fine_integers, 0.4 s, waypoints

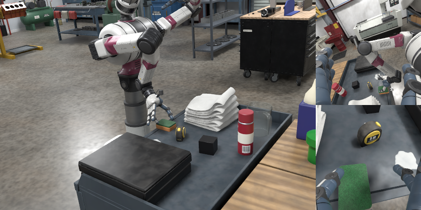R 398 -180 69, 70 -21 -69, -12 -98 18, 94, tips 0 -56 145, 23 97 134, 0 55 147, -23 97 134. L 306 103 629, 10 -97 -20, -91 0 -42, 126, tips 0 76 145, 23 -74 147, 0 -74 147, -23 -74 147. Camera 1382 -1406 813, -59 71 -39, 79 61 -8
39848,-17996,6861,27033,-587,11262,9362,0,-5637,14488,2303,9733,13374,0,5495,14656,-2303,9735,13373,30580,10298,62854,11755,-16809,14522,12610,0,7574,14486,2303,-7409,14652,0,-7410,14652,-2303,-7410,14652

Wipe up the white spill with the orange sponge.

37967,-14942,5842,26831,390,13153,9393,0,-5673,14533,2303,10130,13077,0,5486,14694,-2303,10230,12898,30565,10270,62888,11745,-16800,14528,12610,0,7575,14485,2303,-7410,14652,0,-7410,14652,-2303,-7410,14652
